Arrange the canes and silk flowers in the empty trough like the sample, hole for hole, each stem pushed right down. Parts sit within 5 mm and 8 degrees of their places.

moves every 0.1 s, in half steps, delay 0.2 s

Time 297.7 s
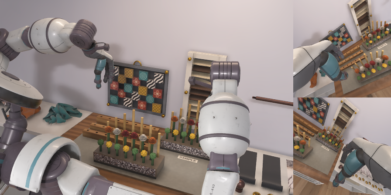C522 R570621501501600500535500594119t521486652i530630654m506630655e548645397 L461607562500600501464501407059t521482653i533402655m509402655e348579583

hold
hold
hold
hold
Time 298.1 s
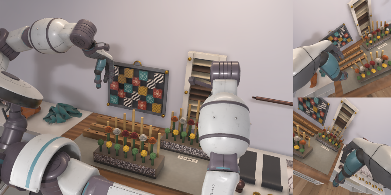C522 R570621501501600500535500594119t521486652i530630654m506630655e548645397 L461607562500600501464501407059t521482653i533402655m509402655e348579583

done
